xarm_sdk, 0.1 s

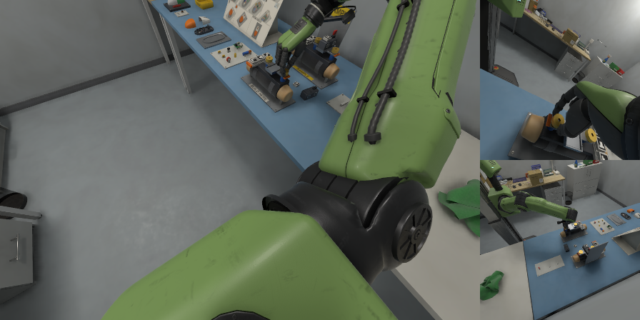R 479 -468 133, 1 2 -100, 17 98 2, 5, tips 3 32 124, 26 59 126, 6 45 70, -10 42 62. Base. Camera 105 -36 477, 40 -26 -88, -54 -84 0
arm.set_servo_cartesian([478.6, -468.4, 133.0, 178.8, 0.3, 170.1])
arm.set_gripper_position(41)
arm.move_thumb(3.5, 32.4, 124.3)
arm.move_index(26.1, 59.5, 125.8)
arm.move_middle(6.3, 44.5, 69.8)
arm.move_ring(-10.2, 42.4, 62.4)
base.move(0.0, 0.0, 0.0)

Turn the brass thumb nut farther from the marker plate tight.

arm.set_servo_cartesian([478.5, -468.3, 132.7, 178.8, 0.3, 170.1])
arm.set_gripper_position(0)
arm.move_thumb(14.2, 43.8, 122.3)
arm.move_index(22.7, 48.1, 121.9)
arm.move_middle(6.3, 44.4, 69.0)
arm.move_ring(-10.2, 42.3, 62.5)
base.move(0.2, 0.0, 0.0)
